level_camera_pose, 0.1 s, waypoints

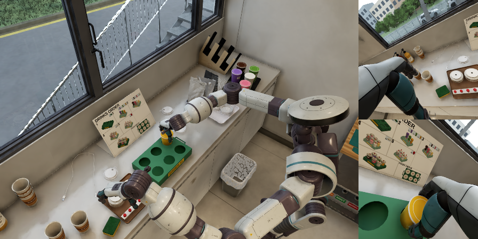R -66 1454 1297, 2 100 2, -50 -1 87, 74, tips 21 9 153, 29 103 155, 6 104 155. L -245 1158 642, 0 100 0, 96 0 -27, 119, tips 22 14 152, 30 -130 154, 6 -130 154. Base. Camera 1579, 1 71 71, 100 -1 0
R483863574502600502450499587074t500500500i500500500m500500500 L439789411500600500596500473119t500500500i500500500m500500500 B500500500

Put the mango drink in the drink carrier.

R483864574502600502450499587060t501502500i500499500 L439789410500600500596500473119
